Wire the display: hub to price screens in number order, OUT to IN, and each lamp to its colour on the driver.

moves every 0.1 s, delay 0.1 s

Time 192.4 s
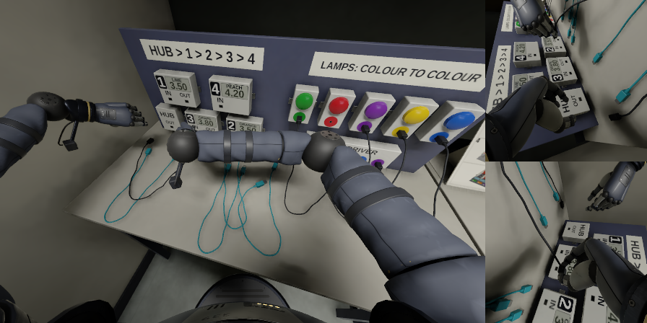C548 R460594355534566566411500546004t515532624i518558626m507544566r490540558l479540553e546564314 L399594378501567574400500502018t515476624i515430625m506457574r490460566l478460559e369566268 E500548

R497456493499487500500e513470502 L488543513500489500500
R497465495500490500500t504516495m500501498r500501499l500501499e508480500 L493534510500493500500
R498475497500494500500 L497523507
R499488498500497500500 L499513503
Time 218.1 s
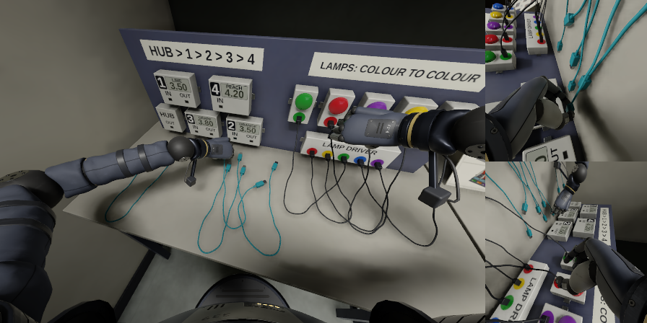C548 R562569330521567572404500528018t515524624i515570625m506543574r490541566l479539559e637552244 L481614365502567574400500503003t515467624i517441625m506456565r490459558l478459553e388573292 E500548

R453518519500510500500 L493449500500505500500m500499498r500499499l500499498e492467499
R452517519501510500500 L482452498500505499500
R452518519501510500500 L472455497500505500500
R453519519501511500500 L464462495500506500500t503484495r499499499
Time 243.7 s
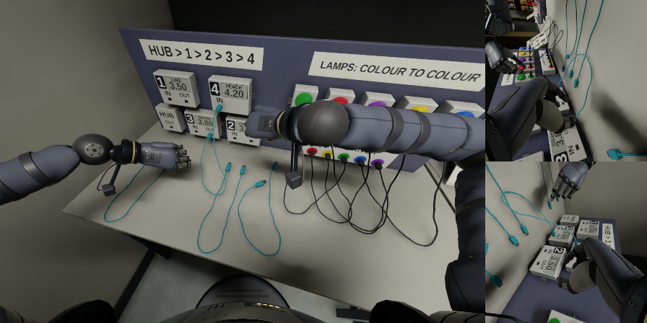C548 R512576340519567572403500526018t515524625i515570625m507544574r490540566l478539559e607549298 L448601340520567571404500528018t515477624i515431625m506457574r490460566l479461559e364559256 E500548

R479547499
R479549499e480529511
R480549499
R482546500
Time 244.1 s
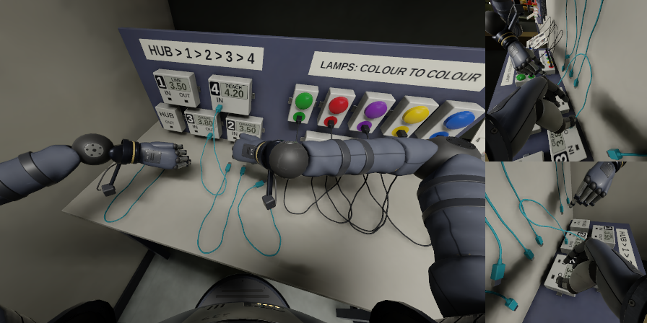C548 R503596340519567572403500526018t515524625i515570625m507544574r490540566l478539559e599561303 L448601340520567571404500528018t515477624i515431625m506457574r490460566l479461559e364559256 E500548

R484543500500499500500
R490534501
R496524502
R499512502
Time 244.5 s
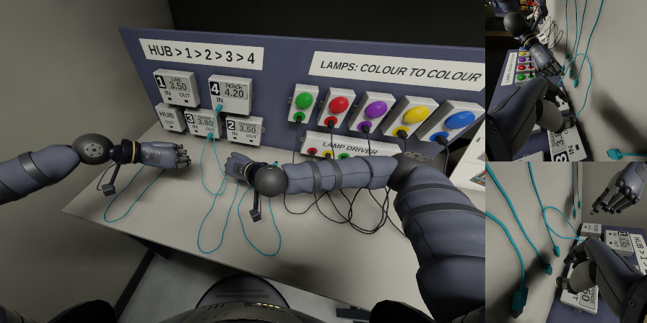C548 R498613340519567572403500525018t515524625i515570625m507544574r490540566l478539559e592573304 L448601340520567571404500528018t515477624i515431625m506457574r490460566l479461559e364559256 E500548

hold
hold
hold
R501503503e500498500
R502508506
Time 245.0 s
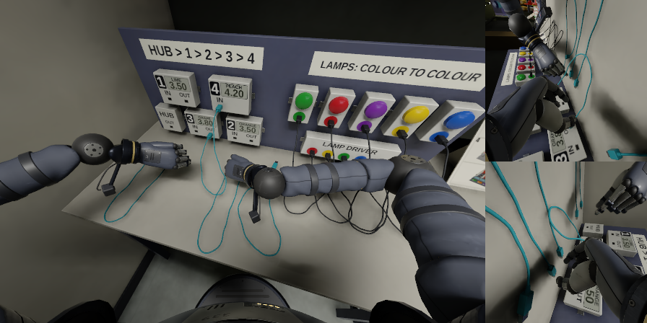C548 R497615341518567572403500525018t515524625i515570625m507544574r490540566l478539559e592575304 L448601340520567571404500528018t515477624i515431625m506457574r490460566l479461559e364559256 E500548

R502512507500501500500
R502513505t500506500i500496500
R501513503i500495500
R501511502t500506500i500495500
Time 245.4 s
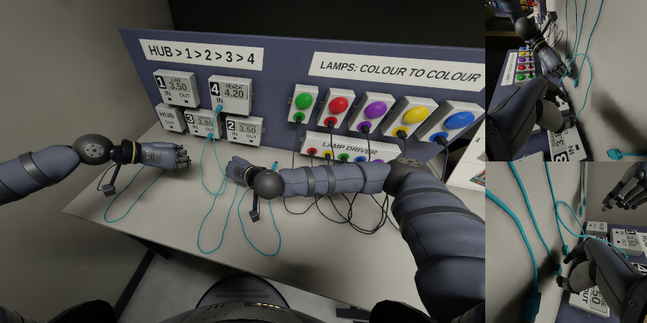C548 R498620343519567572403500526014t515527625i515568625m507544574r490540566l478539559e592577303 L448602340520567571404500528018t515477624i515431625m506457574r490460566l479461559e364559256 E500548

R500507501t500505500i500495500
Rt500505500i500495500
Rt500505500i500495500
Ri500495500
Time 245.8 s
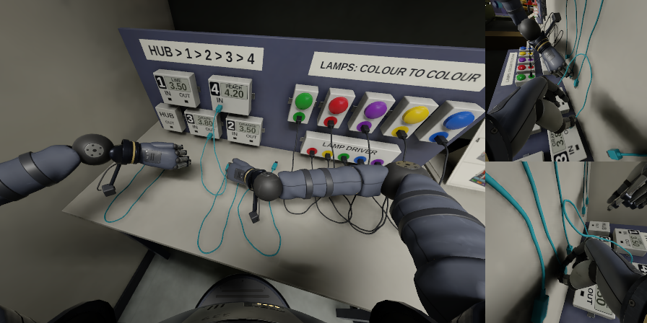C548 R498623344519567572403500526005t515533625i515562626m507544574r490540566l478539559e592579302 L448601340520567571404500528018t515477624i515431625m506457574r490460566l479461559e364559256 E500548

Rt501505498i501495498
Rt501512496i502489496m500500498r500500498l501500498
R500498500t502518494i503484494m500500497r500500497
R501491501t502518493m500500497l501500497
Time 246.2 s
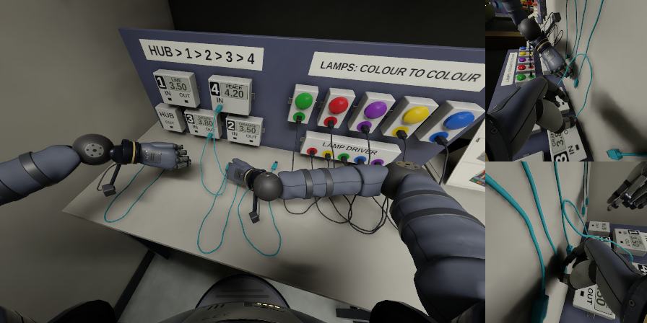C548 R498623344519567572403500526003t515534625i516561625m507544573r490540565l479539558e592579302 L448601340520567571404500528018t515477624i515431625m506457574r490460566l479461559e364559256 E500548

R502483504t502518494i503483494m500500497r500500497
R505478516t502517494m500500497r500500497l500500498
R508477528m500500497l500500498e506476504
R511482537m500500497r500500497l500501498
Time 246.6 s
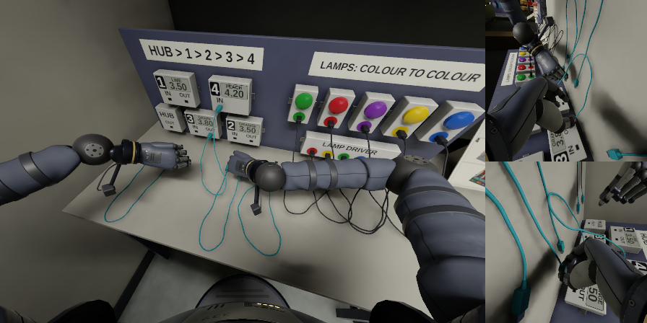C548 R500615349519567572403500526002t515535624i517561625m507544569r491540561l479539555e593575303 L448601340520567571404500528018t515477624i515431625m506457574r490460566l479461559e364559256 E500548

R512488539
R510493533m500500497r500501497l500501498
R507497523
R503499511m500500497r499501498l500501498
